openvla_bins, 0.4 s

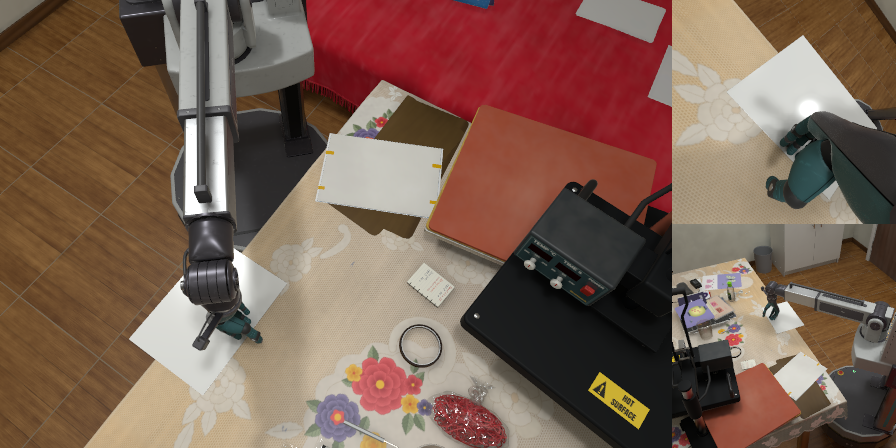R -174 221 975, 55 60 59, -71 -3 70, 46, tips 15 20 122, 21 83 123, 4 78 124, -12 75 120, -27 78 107. Camera 1014, 0 -45 -89

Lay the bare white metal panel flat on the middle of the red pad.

65 114 124 113 154 85 111 128 128 128 128 124 128 128 127 128 128 128 128 128 128 128
